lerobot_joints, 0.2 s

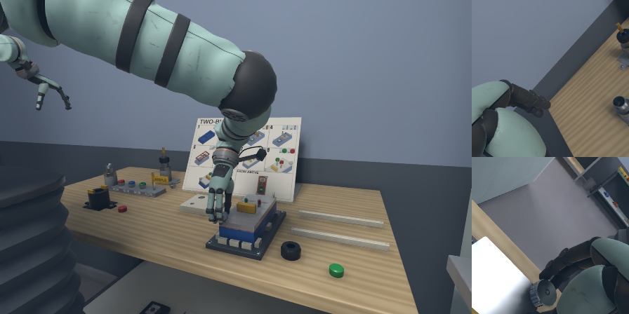R joints 41 56 -59 85 136 -131 -99, 344 -334 73, 0 0 -100, -100 -2 0, 34, tips 12 16 105, 20 62 106, 6 63 105. L joints 30 92 -22 122 93 -77 66, 429 361 328, 0 0 -100, -100 0 0, 81, tips 13 10 103, 18 -89 104, 3 -90 105. Torso joints 400. Base. Camera -129 -592 321, 89 41 -21, 41 -91 -3
{"right_j1.pos": 41.4, "right_j2.pos": 55.9, "right_j3.pos": -58.6, "right_j4.pos": 84.8, "right_j5.pos": 136.1, "right_j6.pos": -131.0, "right_j7.pos": -99.1, "right_grip.pos": 42, "right_thumb_x.pos": 12.4, "right_thumb_y.pos": 16.2, "right_thumb_z.pos": 104.6, "right_index_x.pos": 19.9, "right_index_y.pos": 61.8, "right_index_z.pos": 105.5, "right_middle_x.pos": 5.5, "right_middle_y.pos": 62.9, "right_middle_z.pos": 105.0, "left_j1.pos": 30.2, "left_j2.pos": 91.9, "left_j3.pos": -22.1, "left_j4.pos": 121.6, "left_j5.pos": 93.1, "left_j6.pos": -77.0, "left_j7.pos": 66.3, "left_grip.pos": 100, "left_thumb_x.pos": 12.7, "left_thumb_y.pos": 10.3, "left_thumb_z.pos": 103.3, "left_index_x.pos": 17.8, "left_index_y.pos": -89.0, "left_index_z.pos": 104.3, "left_middle_x.pos": 3.5, "left_middle_y.pos": -89.5, "left_middle_z.pos": 105.3, "t1.pos": 399.8, "forward.pos": 0.0, "left.pos": 0.0, "turn_left.pos": 0.0}

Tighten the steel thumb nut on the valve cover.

{"right_j1.pos": 41.4, "right_j2.pos": 55.9, "right_j3.pos": -58.6, "right_j4.pos": 84.7, "right_j5.pos": 136.1, "right_j6.pos": -131.0, "right_j7.pos": -99.1, "right_grip.pos": 15, "right_thumb_x.pos": 12.4, "right_thumb_y.pos": 27.5, "right_thumb_z.pos": 104.6, "right_index_x.pos": 19.9, "right_index_y.pos": 52.7, "right_index_z.pos": 105.5, "right_middle_x.pos": 5.5, "right_middle_y.pos": 51.0, "right_middle_z.pos": 105.1, "left_j1.pos": 30.3, "left_j2.pos": 91.8, "left_j3.pos": -22.1, "left_j4.pos": 121.5, "left_j5.pos": 93.1, "left_j6.pos": -77.1, "left_j7.pos": 66.3, "left_grip.pos": 100, "left_thumb_x.pos": 12.7, "left_thumb_y.pos": 10.3, "left_thumb_z.pos": 103.3, "left_index_x.pos": 17.8, "left_index_y.pos": -89.0, "left_index_z.pos": 104.3, "left_middle_x.pos": 3.5, "left_middle_y.pos": -89.5, "left_middle_z.pos": 105.3, "t1.pos": 399.8, "forward.pos": 0.2, "left.pos": -0.2, "turn_left.pos": 0.0}
